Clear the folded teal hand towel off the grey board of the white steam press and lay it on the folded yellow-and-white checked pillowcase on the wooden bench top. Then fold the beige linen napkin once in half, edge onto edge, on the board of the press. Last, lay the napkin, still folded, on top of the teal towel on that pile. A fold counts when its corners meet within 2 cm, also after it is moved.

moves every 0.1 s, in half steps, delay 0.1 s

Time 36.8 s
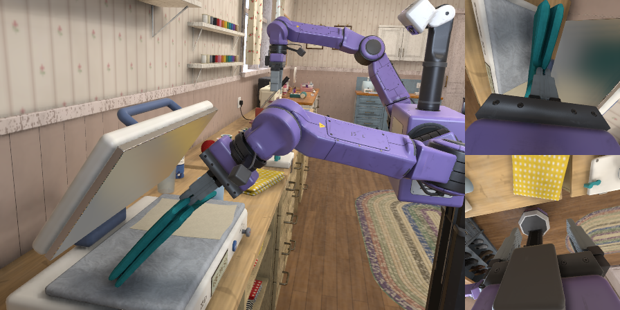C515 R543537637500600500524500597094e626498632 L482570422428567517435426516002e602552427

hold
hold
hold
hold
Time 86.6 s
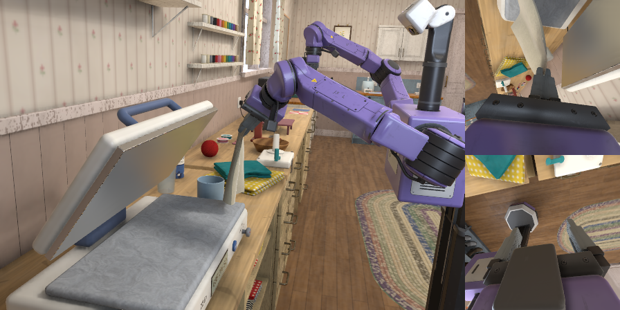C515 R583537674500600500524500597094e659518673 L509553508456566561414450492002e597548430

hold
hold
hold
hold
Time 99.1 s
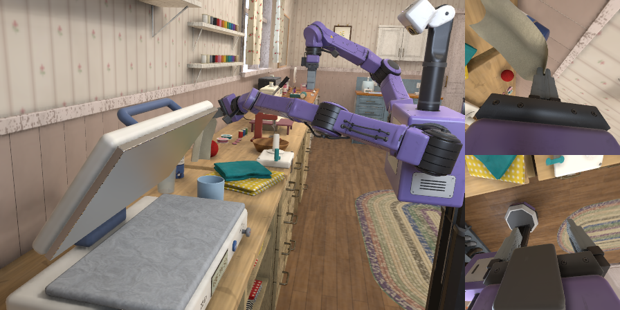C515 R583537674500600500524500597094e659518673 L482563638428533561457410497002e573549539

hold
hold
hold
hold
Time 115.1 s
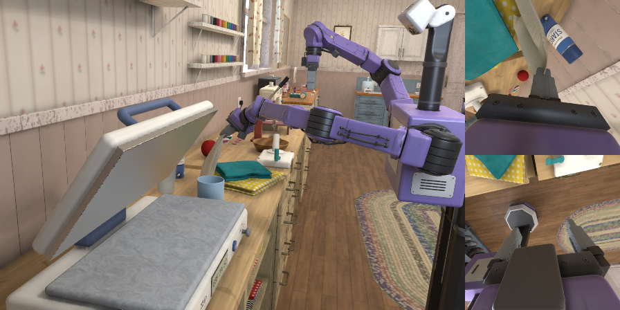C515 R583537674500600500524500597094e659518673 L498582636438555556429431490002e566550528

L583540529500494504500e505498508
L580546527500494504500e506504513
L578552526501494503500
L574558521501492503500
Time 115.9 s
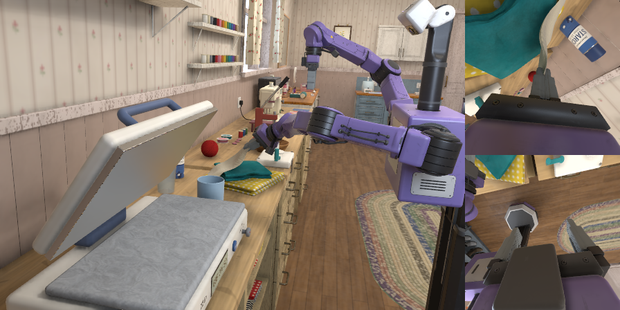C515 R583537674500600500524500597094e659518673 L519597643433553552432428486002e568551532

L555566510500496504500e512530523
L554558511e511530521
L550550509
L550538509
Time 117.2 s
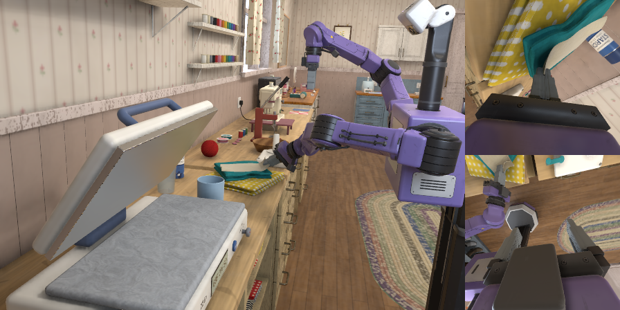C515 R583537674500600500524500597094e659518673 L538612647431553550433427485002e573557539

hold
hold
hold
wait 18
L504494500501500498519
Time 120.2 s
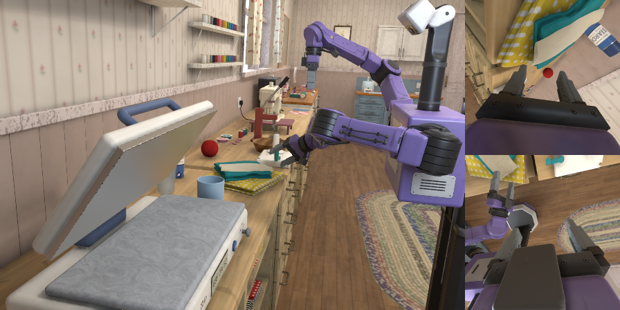C515 R583537674500600500524500597094e659518673 L552602645432553551432428484076e572550538

L576388471e502440485
L556414477
L533448485
L513478494
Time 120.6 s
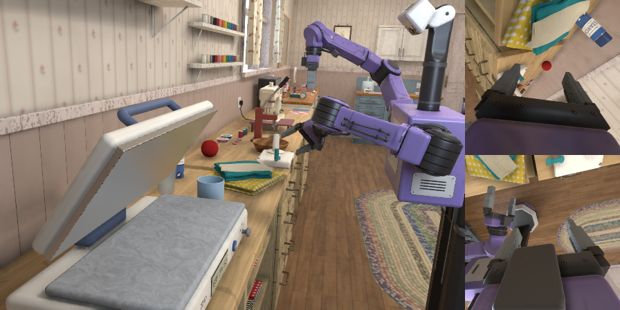C515 R584537674500600500524500597094e659518673 L562587641432553551432428484085e572543535

hold
L500498500
hold
hold
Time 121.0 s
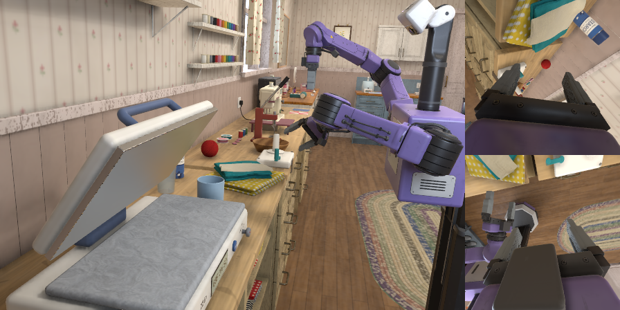C515 R583537674500600500524500597094e659518673 L563586641432553550432428484085e572542535

hold
hold
L502500501
hold
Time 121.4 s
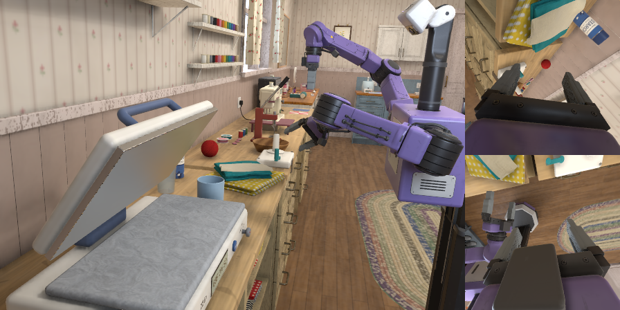C515 R583537674500600500524500597094e659518673 L563586641432553550432428484085e573542535

hold
hold
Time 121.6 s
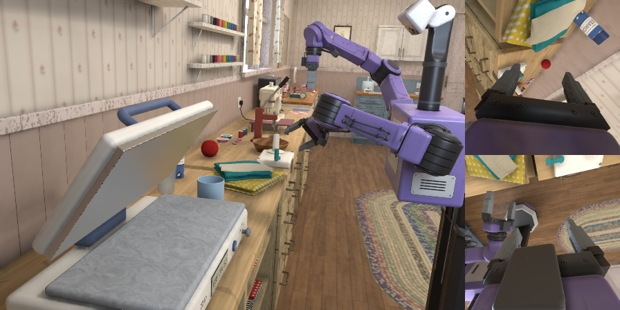C515 R583537674500600500524500597094e659518673 L563586641432553550432428484085e573542536

hold
hold
hold
hold
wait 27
done
